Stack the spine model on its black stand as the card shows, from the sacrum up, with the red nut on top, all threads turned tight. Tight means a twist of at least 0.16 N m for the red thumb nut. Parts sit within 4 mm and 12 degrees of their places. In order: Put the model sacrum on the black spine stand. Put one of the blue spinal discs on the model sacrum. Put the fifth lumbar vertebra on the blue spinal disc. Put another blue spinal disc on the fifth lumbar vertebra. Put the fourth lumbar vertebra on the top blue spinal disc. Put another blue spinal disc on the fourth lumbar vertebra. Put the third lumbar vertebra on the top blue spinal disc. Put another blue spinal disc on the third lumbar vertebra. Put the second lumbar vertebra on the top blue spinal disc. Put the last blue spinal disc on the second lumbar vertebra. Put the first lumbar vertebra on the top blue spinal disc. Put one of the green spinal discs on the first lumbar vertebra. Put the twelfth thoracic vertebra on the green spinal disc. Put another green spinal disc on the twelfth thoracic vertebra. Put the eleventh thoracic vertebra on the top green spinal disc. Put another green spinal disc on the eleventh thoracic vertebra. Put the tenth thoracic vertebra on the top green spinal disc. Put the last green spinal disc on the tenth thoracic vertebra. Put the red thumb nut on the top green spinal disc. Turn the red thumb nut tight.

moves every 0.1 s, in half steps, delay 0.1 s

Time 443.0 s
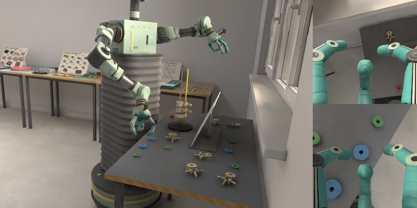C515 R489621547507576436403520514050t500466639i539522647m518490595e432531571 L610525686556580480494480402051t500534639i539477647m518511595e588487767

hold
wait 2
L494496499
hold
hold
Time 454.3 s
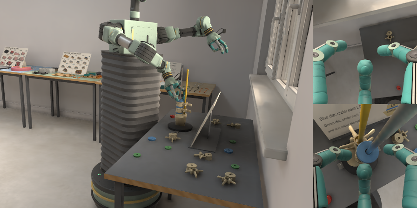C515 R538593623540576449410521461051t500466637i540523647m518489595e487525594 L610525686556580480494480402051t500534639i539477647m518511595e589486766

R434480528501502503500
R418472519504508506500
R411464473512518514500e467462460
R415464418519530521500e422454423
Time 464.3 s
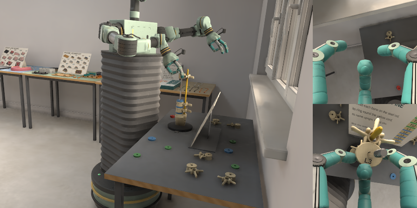C515 R537558621555581481449515415037t500475635i527521648m518489595e465516576 L610525686556580480494480402051t500534639i539477647m518511595e588486766

R497550501501502478500
R497572501500502485500
R497596501
R497610501
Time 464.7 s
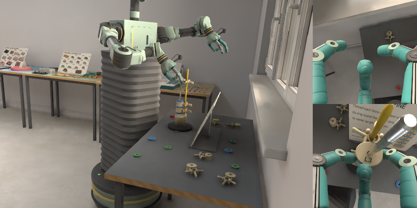C515 R538568621564575480450520416037t500475635i527521648m518489595e459531577 L610525686556580480494480402051t500534639i539477647m518511595e588486766

R497608501
R497590501e469560522
R497566501e476544516
R497542501
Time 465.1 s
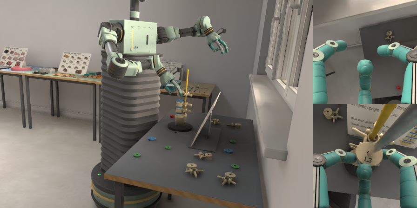C515 R538585621564574480450521416037t500475635i527521648m518489595e453544581 L610525686556580480494480402051t500534639i539477647m518511595e588486766

R497526501
hold
hold
R497498501
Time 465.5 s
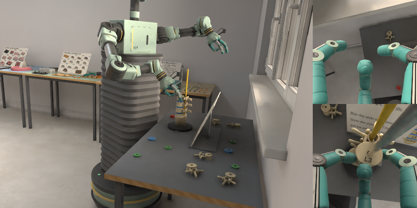C515 R538590621564574480450521416037t500475635i527521648m518489595e451548583 L610525686556580480494480402051t500534639i539477647m518511595e588486766

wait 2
Rt500489504i511503499
Rt500484504i511499498
Rt500483504i511496498
Rt500496502i509500499
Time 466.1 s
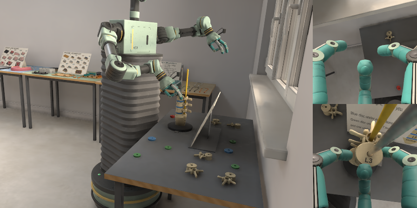C515 R538590621564574480450521416049t500464638i535521647m518489595e451548583 L610525686556580480494480402051t500534639i539477647m518511595e588486766

Rt500505501i502502500
Rt500507500
Rt500505500i498502501
Rt500503499
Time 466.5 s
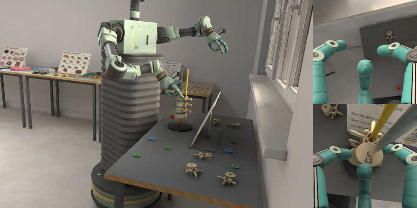C515 R538590621564574480450521416050t500466639i539522646m518489595e451548583 L610525686556580480494480402051t500534639i539477647m518511595e588486766

Ri499500500
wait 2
R478494501
R457490503
R428488502
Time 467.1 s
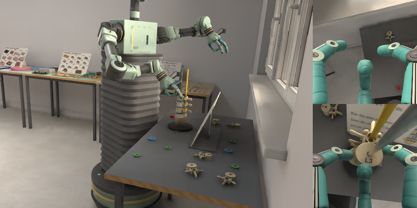C515 R537590621564574480450521416048t500468638i537522647m518489595e450548583 L610525686556580480494480402051t500534639i539477647m518511595e588486766

R412488497
R406508464502506501500
R411532429501512503500
R424556398501518503500
